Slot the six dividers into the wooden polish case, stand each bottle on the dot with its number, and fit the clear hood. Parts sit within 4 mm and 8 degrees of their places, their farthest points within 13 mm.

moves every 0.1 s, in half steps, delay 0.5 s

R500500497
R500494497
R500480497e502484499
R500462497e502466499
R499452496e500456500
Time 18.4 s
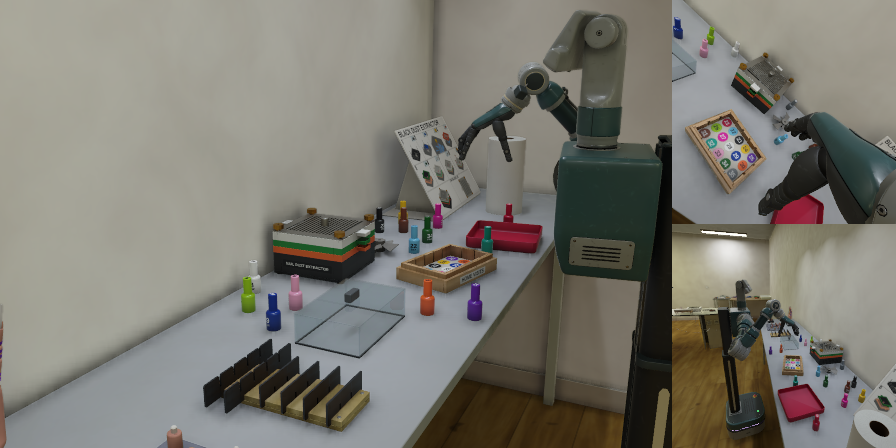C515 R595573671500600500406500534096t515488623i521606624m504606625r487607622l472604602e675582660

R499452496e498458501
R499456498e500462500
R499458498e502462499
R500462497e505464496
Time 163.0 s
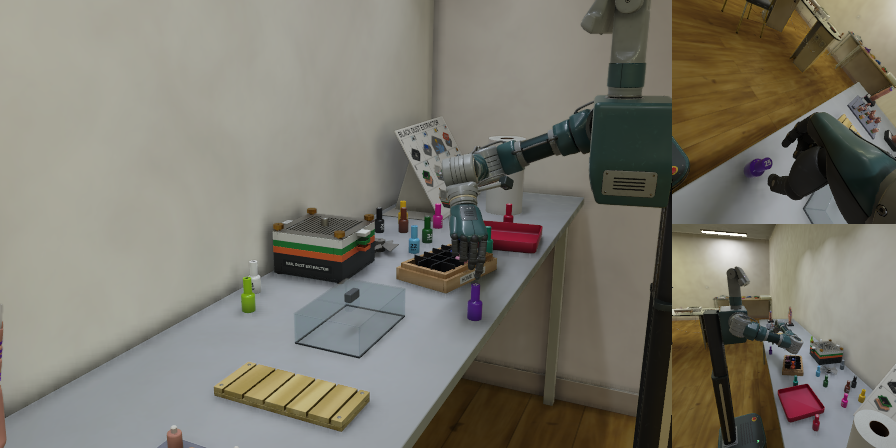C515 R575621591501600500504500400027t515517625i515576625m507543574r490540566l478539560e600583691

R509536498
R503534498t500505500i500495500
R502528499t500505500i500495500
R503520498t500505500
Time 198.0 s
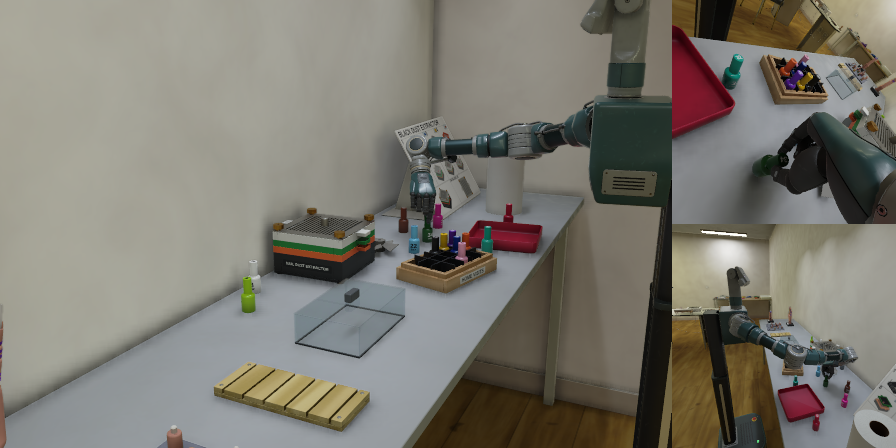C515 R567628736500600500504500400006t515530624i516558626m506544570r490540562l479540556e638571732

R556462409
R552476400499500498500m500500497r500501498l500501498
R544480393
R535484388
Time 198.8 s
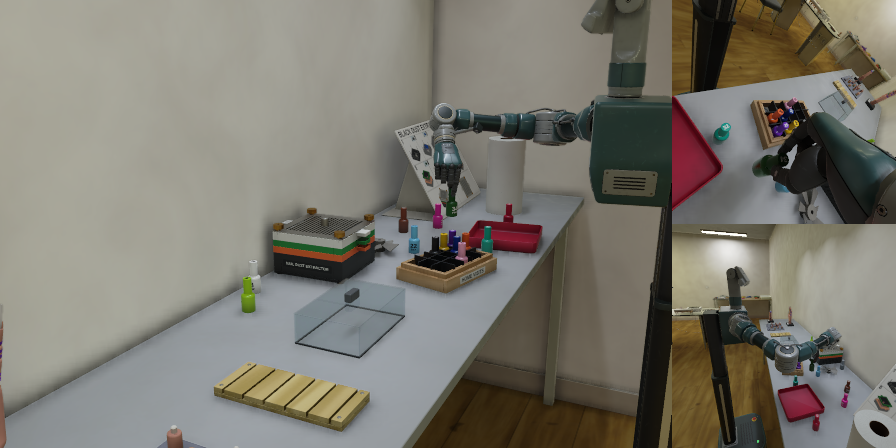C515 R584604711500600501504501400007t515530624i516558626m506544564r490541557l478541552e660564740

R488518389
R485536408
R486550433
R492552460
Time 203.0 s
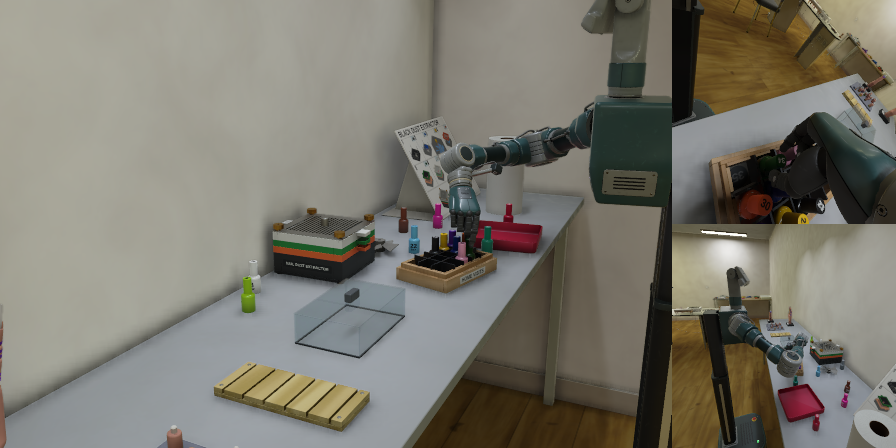C515 R585624662500600498504498400022t515521624i515570625m506545564r490542557l478540552e648578733

R446496587503500500500
R444496588r500500501
R443496587
R443498587e461488489
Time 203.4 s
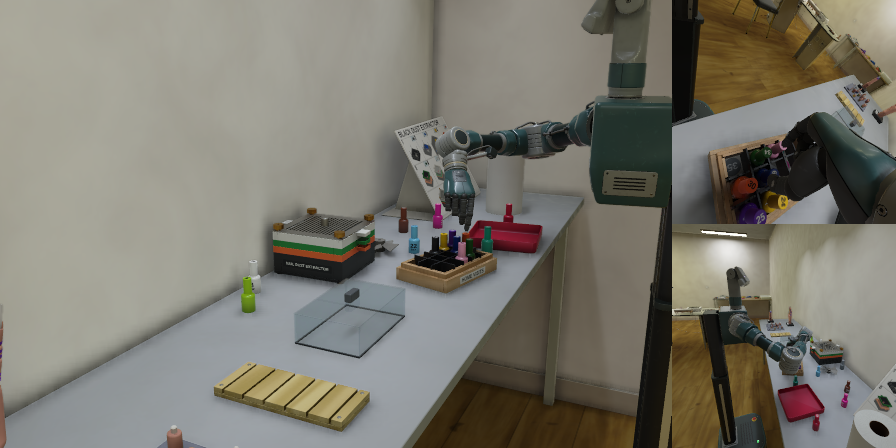C515 R580614671500600498504498400028t515517624i515576625m506544573r490540565l478540558e646572735

R446498587
R449500582
R459514564
R471530545
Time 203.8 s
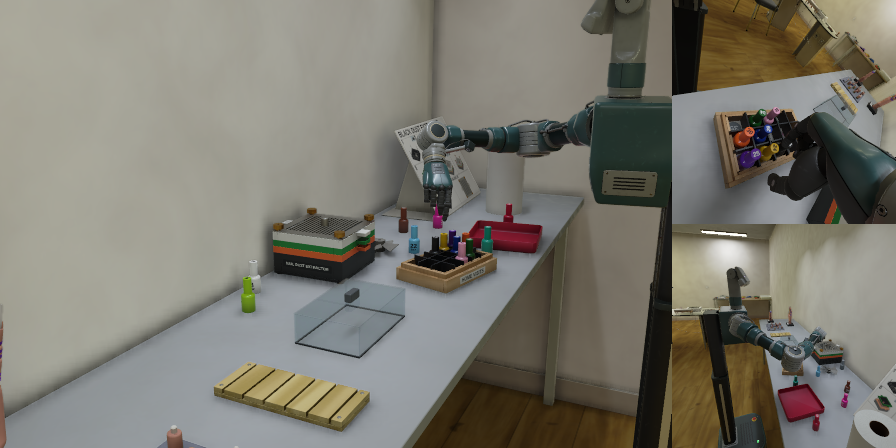C515 R568613690500600499504499400027t515518624i515576625m506544574r490540566l478539559e642571734

R485536524
R496534511
R500520500503500500500
R500508497
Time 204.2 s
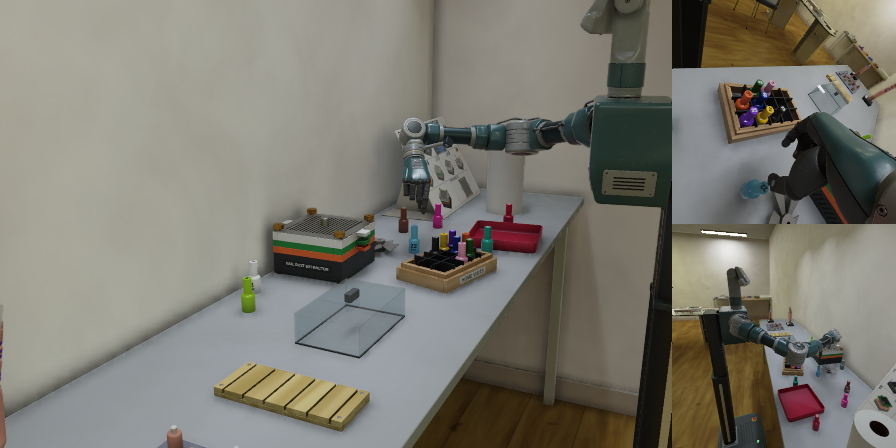C515 R556614707500600499504499400027t515518624i515576625m506544574r490540566l478539560e633570730

hold
hold
R503512498t500503500i500498500
R505528496t500505500i500495500
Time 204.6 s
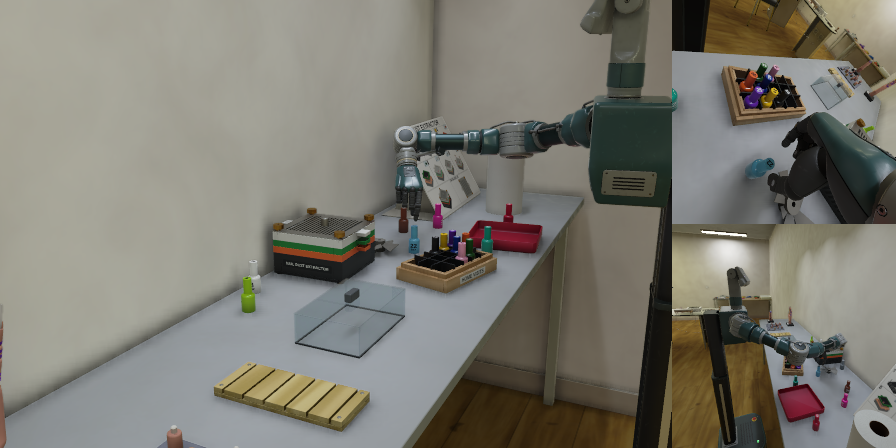C515 R554621711501600500504500400027t515518624i515576625m506544574r490540566l478539560e630572728

R504536495
R502532496501500502500t500504500i500496500
R502526496t500504500i500496500
R503518498i500496500
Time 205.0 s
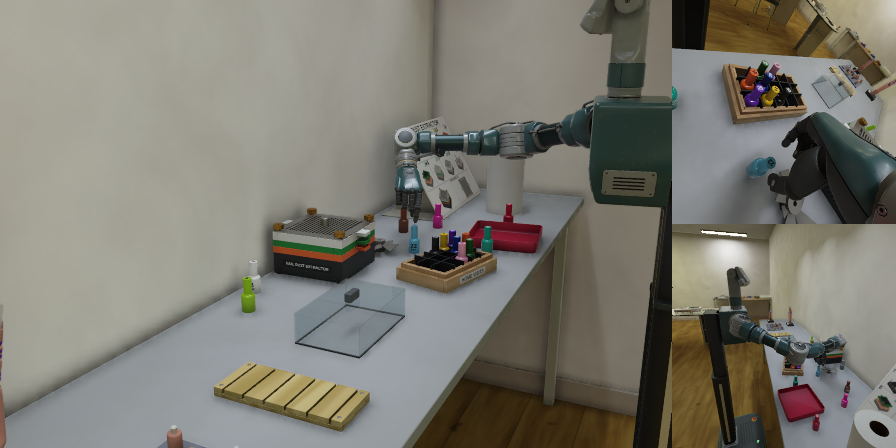C515 R554621711500600500504500400027t515518624i515576625m506544574r490540566l478539560e630572728

R502508499t500504500i500496500
R500502497t500504500i500496500
Rt500504500i500496500
Rt500504500i500496500
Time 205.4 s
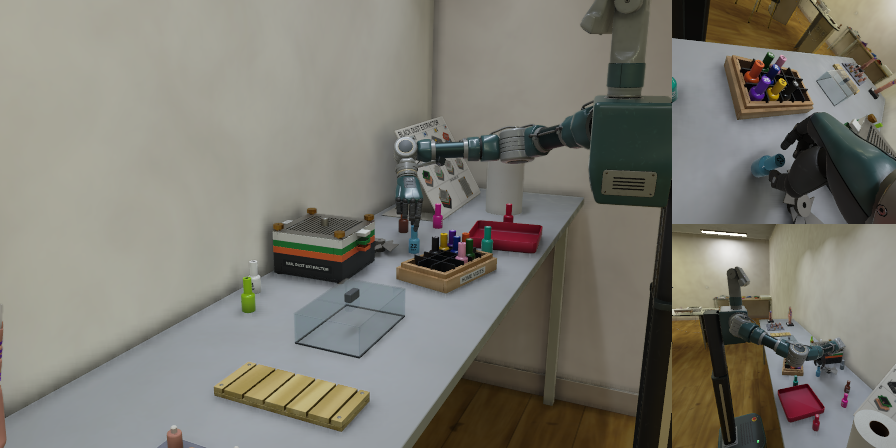C515 R554629711500600500504500400020t515523624i515571625m506544574r490540566l478539560e630575727

Rt500504500i500496500
Rt499504500i500495500
Rt499504500i500495500
R503496498t500502499i500497499
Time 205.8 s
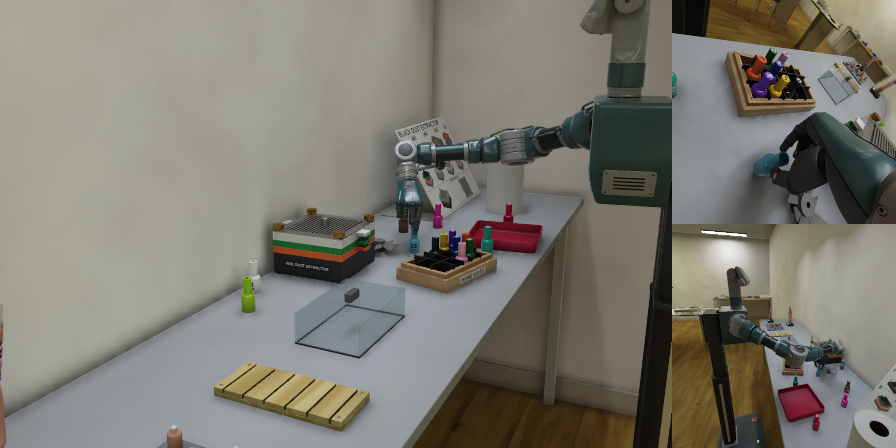C515 R554631711500600500504500400013t515528624i515567625m506544574r490540566l478539560e630576727

R503482498t501508497i501493497m500500498r500501498l501500498e498486504
R501462494t502513495i502488495m500500497r500500497
R500438487t502514496i502487496l501500497
R502424473m500500497r500500497
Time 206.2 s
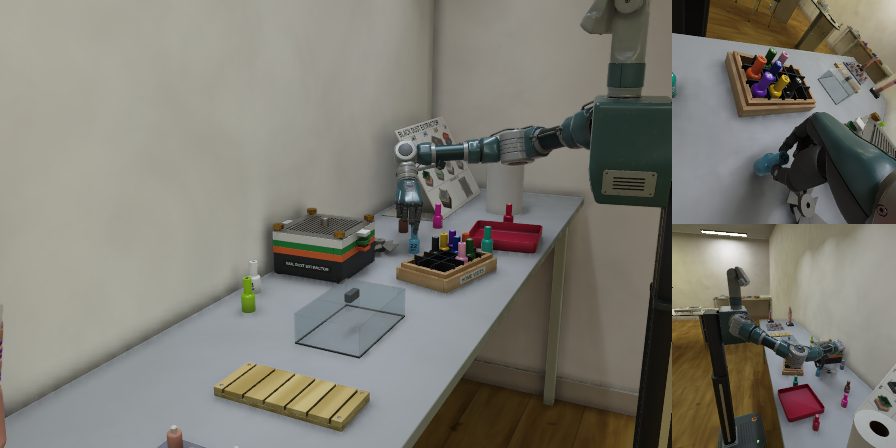C515 R554631711500600500504501400007t515531625i515562626m506544574r490540566l478539560e630576727

R503418452m500500497r500500497l500500497
R505426428m500500497
R505442411m500500497r499500497l500500498
R507460401497498500500m500500497l500501498e490492497
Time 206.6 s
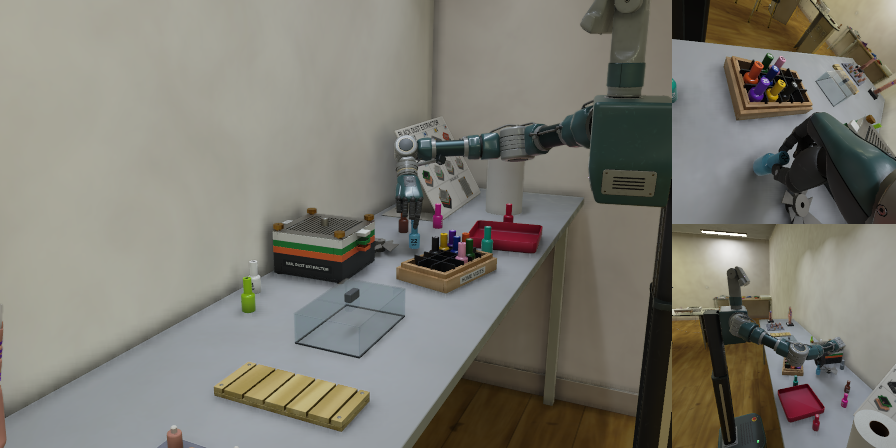C515 R554625711500600501504501400006t515532624i515561625m507544572r491540564l479539558e631573728

R505474395m500500497r500501497l500501498
R507484394
R507492391m500500497r500501498l500501498
R508502398
